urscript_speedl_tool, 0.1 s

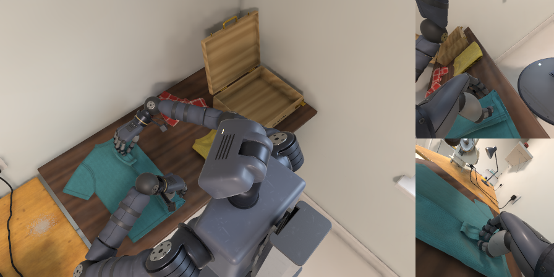R -287 1238 785, -26 94 -22, -70 -34 -62, 9, tips 15 34 124, 21 59 125, 4 56 125, -13 54 122, -28 59 109. L -75 1210 571, -5 100 -4, -74 -7 -66, 30, tips 15 -24 124, 21 -69 125, 4 -69 125, -13 -70 121, -28 -72 109. Base. Camera 1266, 3 82 57, 100 -4 0

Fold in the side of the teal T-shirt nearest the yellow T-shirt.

speedl(in_tool([0.006, 0.009, 0.010, 0.00, 0.00, 0.00]), a=5) # right
rq_move(250) # right
set_thumb([0.000, 0.012, 0.000]) # right
set_index([0.000, -0.011, 0.000]) # right
set_middle([0.000, -0.015, 0.000]) # right
set_ring([0.000, -0.019, 0.008]) # right
set_little([0.000, -0.015, 0.000]) # right
speedl(in_tool([-0.001, 0.004, -0.024, 0.00, 0.00, 0.00]), a=5) # left
rq_move(174) # left
set_thumb([0.000, 0.000, 0.000]) # left
set_index([0.000, 0.000, 0.000]) # left
set_middle([0.000, 0.000, 0.000]) # left
set_ring([0.000, 0.000, 0.000]) # left
set_little([0.000, 0.000, 0.000]) # left
set_base([0.000, 0.000, 0.00])
